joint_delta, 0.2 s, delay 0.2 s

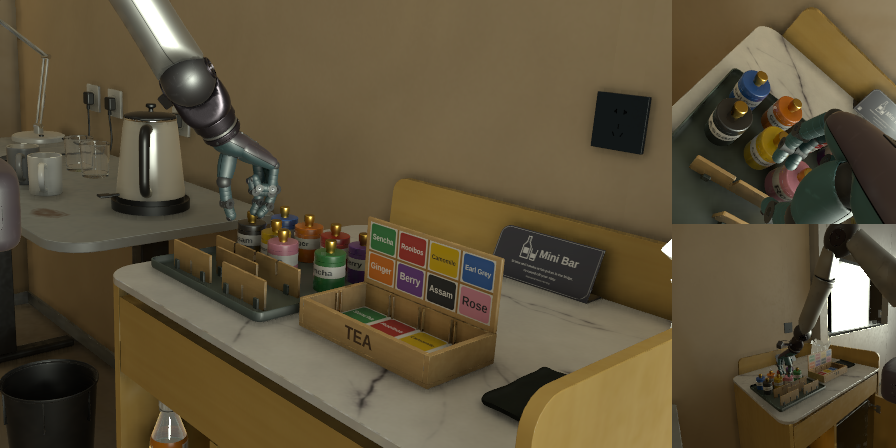R joints -36 45 -23 107 -29 -4 53, 571 139 108, 0 0 -100, 100 0 0, 35, tips 15 22 124, 23 71 126, 6 72 125, -10 40 66, -21 39 60. Torso joints 732. Base. Camera -142 -871 417, 65 72 -25, 75 -66 5

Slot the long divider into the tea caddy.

R468583461485509441541483t500508500i500489500m500491500r500500500l500500500
